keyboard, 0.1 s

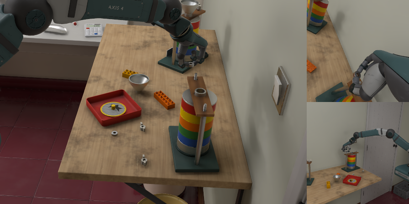R 143 579 1065, 0 100 0, 85 0 52, 6, tips 18 32 106, 18 61 107, 6 44 63. Base. Camera 815, 3 55 83, 100 -5 0

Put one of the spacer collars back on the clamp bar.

> d4 f2 s5 e1 x6
